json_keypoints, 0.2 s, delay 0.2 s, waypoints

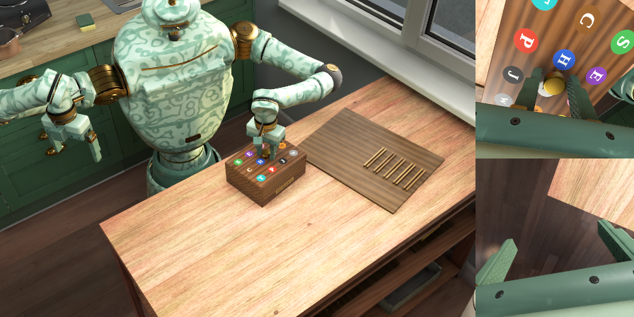R 360 -393 329, -1 1 -100, 74 67 0, 110. L 428 141 112, -1 1 -100, -86 -51 0, 36. Base. Camera 1412 -433 1237, -64 31 -71, 47 88 -4
{"right": {"points": [361.2, -393.2, 449.1, 312.1, -436.0, 329.1, 408.8, -349.0, 329.1]}, "left": {"points": [428.9, 139.3, 232.4, 403.7, 126.5, 112.5, 451.5, 154.9, 112.3]}, "base": [0.0, 0.0, 0.000]}

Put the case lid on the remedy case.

{"right": {"points": [363.2, -393.2, 449.0, 314.4, -435.9, 328.9, 410.7, -348.6, 329.1]}, "left": {"points": [430.7, 139.3, 237.7, 402.2, 123.2, 118.0, 456.6, 156.0, 117.5]}, "base": [0.2, -0.3, 0.001]}
